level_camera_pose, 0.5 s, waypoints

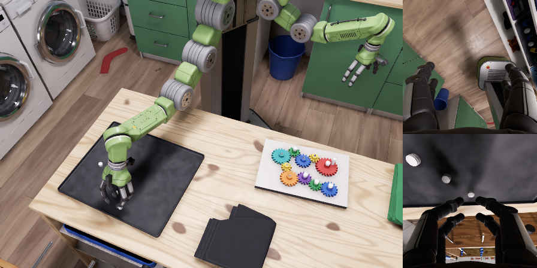R -344 1085 582, -18 92 -34, 89 0 -46, 21, tips 18 -19 146, 18 19 146, -18 19 147, -18 -19 147. L 654 1051 1149, 0 100 0, -85 0 -52, 126, tips 18 74 147, 18 -74 147, -18 -74 147, -18 74 147. Base. Camera 1148, -3 78 62, 100 4 0
R414771396482592466589500454021t500500500i500500500m500500500r500500500 L663763537500600500415500448126t500500500i500500500m500500500r500500500 B500500500

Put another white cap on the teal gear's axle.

R413778392482592466589500455022t500501500m500499500r500501500
